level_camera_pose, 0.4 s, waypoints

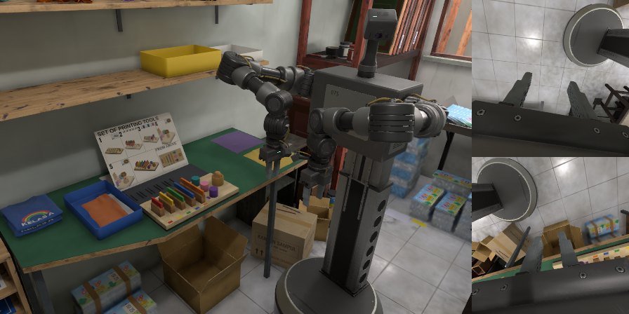R 153 655 1141, 0 100 0, -78 0 -62, 26. L 277 657 981, -1 100 0, 78 0 62, 60. Base. Camera 895, 1 46 89, 100 -2 0
R538664535500600500422500438026 L569664495499600500578500562060 B500500500

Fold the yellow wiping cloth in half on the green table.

R538664535500600501422500438026 L569664495500600501578500562060 B502500476
